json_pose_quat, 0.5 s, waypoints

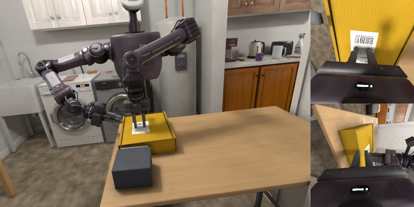R 383 -131 83, 5 93 -38, 2 38 93, 14. L 459 -27 76, 0 0 -100, 1 100 0, 28. Base. Camera 1169 -1 436, -93 7 -35, 10 99 -8
{"right": {"position": [0.383, -0.131, 0.083], "rotation": [0.015, 0.021, 0.829, 0.558], "gripper": 0.014}, "left": {"position": [0.459, -0.027, 0.076], "rotation": [0.001, 0.004, 1.000, 0.001], "gripper": 0.028}, "base": [0.000, 0.000, 0.000]}

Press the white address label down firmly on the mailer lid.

{"right": {"position": [0.384, -0.131, 0.083], "rotation": [0.011, 0.023, 0.828, 0.561]}, "left": {"position": [0.490, -0.028, 0.085], "rotation": [-0.001, 0.004, 1.000, 0.000]}}
